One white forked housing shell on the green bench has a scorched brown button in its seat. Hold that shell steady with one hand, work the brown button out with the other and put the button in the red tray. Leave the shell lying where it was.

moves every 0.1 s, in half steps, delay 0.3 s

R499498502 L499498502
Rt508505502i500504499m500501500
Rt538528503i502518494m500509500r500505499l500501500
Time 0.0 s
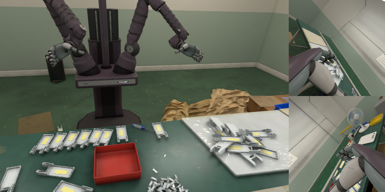C528 R417562464562510422422503438114t515476637i521609641m504609641r487610636l472611618e357504578 L566572523471511405404496528114t515524637i521391641m504391641r487390636l472389618e504502614

Rt566565490i503529487m500533495r498518496l497506496
Rt561597466i505540475m500541490r497534489l494513491
Rt517607447i504526482m500545478r496537483l489521483
Rt482579456m500525484r497527484l489521481
Rt475540477i501508492m500513489r498514489l494510490
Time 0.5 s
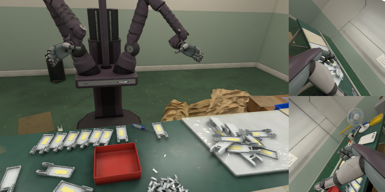C528 R417562464562510422422503438099t571519636i523633631m504632639r486623634l471612617e357504578 L566572523471511405404496528114t515524637i521391641m504391641r487390636l472389618e504502614

Rt486512494i498501500m500504497r498507493l498504496
Rt496493507i491471521m499476517r499490508l500499501
Rt492475514i488428535m500408521r503433525l502471515
Rt480458513i492402523m502375478r508384495l510420509
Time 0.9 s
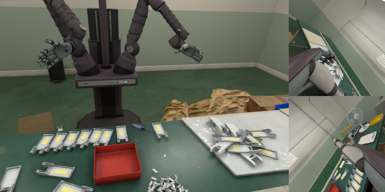C528 R417562464562510422422503438032t568614585i527657613m504667620r483657615l460630603e357504578 L566572523471511405404496528114t515524637i521391641m504391641r487390636l472389618e504502614

Rt466448500i497425506m503403441r509394446l516406470
Rt467456491i500465497m503461443r504445434l514438447
R497500501t478473492i500491497l507480457
Rt490491494i500495498l502498484
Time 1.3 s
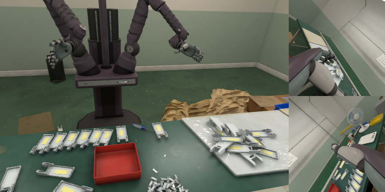C528 R417562464562510422422503438000t556591599i515588647m503574638r487586638l463594620e357504578 L566572523471511405404496528114t515524637i521391641m504391641r487390636l472389618e504502614

Rt496496498i500495498m500500498r500501497l501500493
Ri500496499 Lm500502500
Ri500496499l500501497 Li498500500m500520499r500512501l500503502
Ri501496499 Li496500500m500553482r501549491l498528508
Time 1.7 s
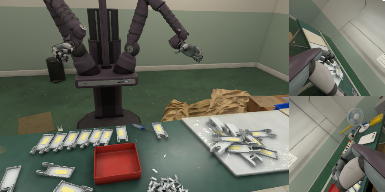C528 R417562464562510422422503438000t523549590i515548642m506535581r491531572l477530567e357504578 L566572523471511405404496528114t515524637i521391641m504391641r487390636l472389618e504502614

Li495500500m502565459r502571464l501567494
Li496500500m503549444r504559438l505575460
Lr502528451l507545439
Lr501506472l504511454
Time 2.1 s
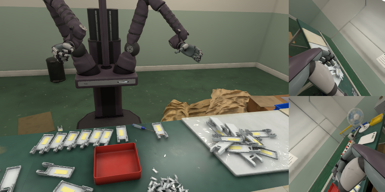C528 R417562464562510422422503438000t522547589i516543641m506535580r491532571l478531563e357504578 L566572523471511405404496528099t515524637i518391641m504431631r488425633l471408625e504502614

Lm500501495r500500491l502498480
Lt500499500i500501500m500500498l501499495
R515506496499498502500 L494504484501502494500t500489502i500512500
R538518489497496505500 L487512456502506486500t500487502i500512500
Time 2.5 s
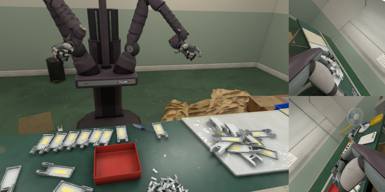C528 R417562464562510422422503438000t522547589i516543641m506535580r491532571l478531563e357504578 L566572523471511405404496528082t515525637i515391641m507465582r491468574l477469566e504502614

R572536479494492513500 L477524418505510476500t500485502i500512500
R600552470493490519500 L470536386507514466500i500512500
R621564464492488523500 L462544365511516459500i500512499
R628566463491486524500 L458548359512518455500i500512494
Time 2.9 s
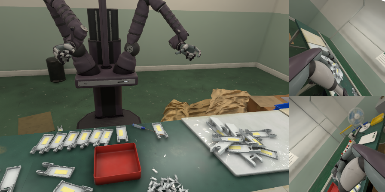C528 R421564463563510423422500437000t522547589i516543641m506535580r491532571l478531563e363503572 L565573519470513406405501530066t515515639i515402641m507465580r491468571l478468563e508504613

R627566465491484524500 L456546360513518453500t500496497i500512486
R621564469491484524500 L455544366512518455500t500492496i500512484
R615562472490484526500 L455540375512516457500t500488490i500511489
R609560474490484526500 L456540382513516458500t499489485i500511495
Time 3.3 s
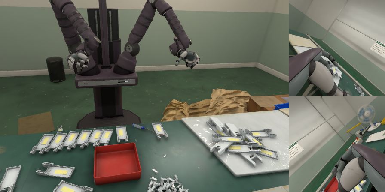C528 R442575457567516427429486431000t522547589i516543641m506535580r491532571l478531563e383506552 L558582495465528410411522541051t515507640i515418637m507465580r491468571l478468563e523510604

R602556475490484526500 L457538389513516458500t499489486i500510499
R597554477491484524500 L458538396514516460500t500488491i501511500
R592550479490484526500 L461536404515516463500t501489496i501505500
R586548481490484526500 L462536411514514465500t501488499i500505500e523540438
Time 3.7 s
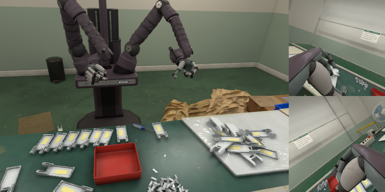C528 R464587452571523433439471426000t522547589i516543641m506535580r491532571l478531563e400514540 L551591473465544417425540553028t515492627i515433622m507465580r491468571l478468563e533518592

R581546483490484526500 L463534419514514467500t501491500i500502500
R576544485491484524500 L463534423515512467500t500497501i500501500r500500499
R572542488491484524500e560540486 L465532428516512470500t500501500i501506498m500500499r500500498l500500498
R568540488490484526500 L466530435516512470500t500499500i500501500m500499500r500500499l500500499
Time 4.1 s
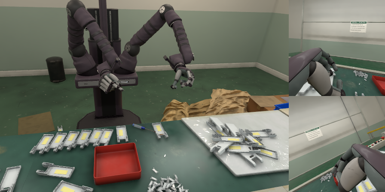C528 R481597448573531439453458423000t522547589i516543641m506535580r491532571l478531563e413522534 L544599455469559426441550564010t516478621i516441623m507465580r491468571l478468563e538525581

R562540490490484526500 L467530443515512472500t500499499i500502499
R557538492490486526500 L468528447516510475500t501493498i501505498m500500498r500500498l500499498
R554536494490486526500 L470528451518510475500t501499500i500499500m500500501r500500501l500500501
R549532494490484526500 L472526456517508477500t500500501
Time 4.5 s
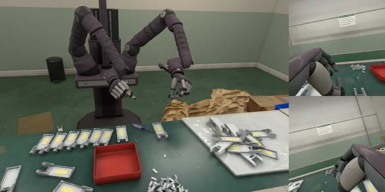C528 R494606445573539444469446422000t522547589i516543641m506535580r491532571l478531563e422529532 L539606443476571434457552573006t516476622i516444622m507465579r491468569l478468562e537530571

R545532495491484524500 L475526459517508477500t500502501
R542530495491484524500 L475526464517506479500
R539530496490484526500 L473526467517506482500
R535528497490484526500 L476524471519506483500
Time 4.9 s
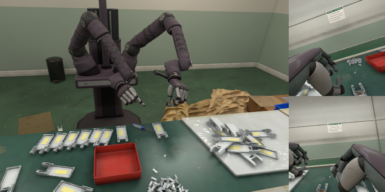C528 R504613444571548448485438423000t522547589i516543641m506535580r491532571l478531563e429534531 L534612434483581444469550581004t516473622i517443622m507465580r491468570l478468563e535533562

R530526497490484526500 L479524475518504484500
R527526499491486524500 L483522479519504487500
R524524500491486524500 L480522482519502489500
R522524501490484526500 L485522484519502489500
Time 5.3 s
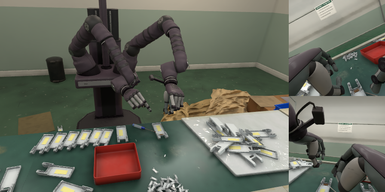C528 R511619443567556452504432426000t522547589i516543641m506535580r491532571l478531563e433538531 L530618429490589454478543588005t516474622i516442622m507465580r491468570l478468563e535539556

R519522502490484526500 L483522485519500489500
R515520501490484526500 L484522488519500492500e485524466
R513520502490484526500 L487520490520498494500e484524468
R513520502491484524500 L490520493520498494500
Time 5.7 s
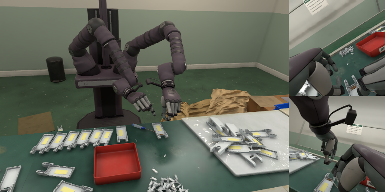C528 R516624443562564454522430432000t522547589i516543641m506535580r491532571l478531563e436541532 L528623426496594465482533593005t516474622i516442622m507465580r491468570l478468563e536545552

R510518502491486524500 L490520493520496496500
R506518501492486523500 L491518496519496498500
R505516504492486521500 L493516497517496497500
R501514503493488519500 L496512498514496498500
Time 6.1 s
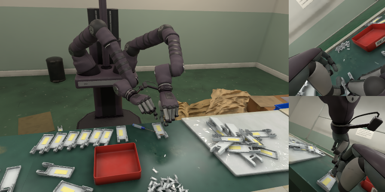C528 R518629443555571456539431439000t522547589i516543641m506535580r491532571l478531563e438543532 L526627424500598478482522596005t516474622i516442622m507465580r491468570l478468563e533549546

R499510502493492514500 L496510498512496499500
R500506500495494511500 L498506499509496500500
L497504501
hold
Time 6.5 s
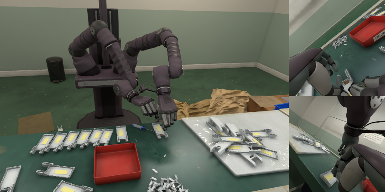C528 R519632443549576457553435446000t522547589i516543641m506535580r491532571l478531563e439544532 L525631424502599488480512597005t516474622i516442622m507465580r491468570l478468563e531552543

L499498502
L499498502500500500500
R497498501500500500500
hold
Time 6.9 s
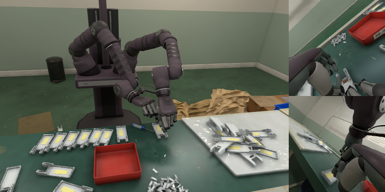C528 R519633443547577457556436448000t522547589i516543641m506535580r491532571l478531563e440544533 L525632424502600491479509597005t516474622i516442622m507465580r491468570l478468563e530553542

R498500504
R498506504 L497496501
R500510504
R500512504
R500510504
R498512504
R498510504
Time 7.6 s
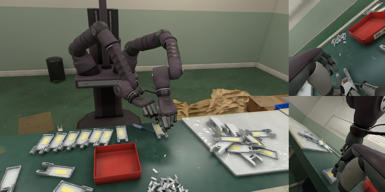C528 R519635443547577457556436448000t522547589i516543641m506535580r491532571l478531563e440545532 L525632424502600491479509597005t516474622i516442622m507465580r491468570l478468563e530553542

R498510504
R498506504
R499506502
R497506501
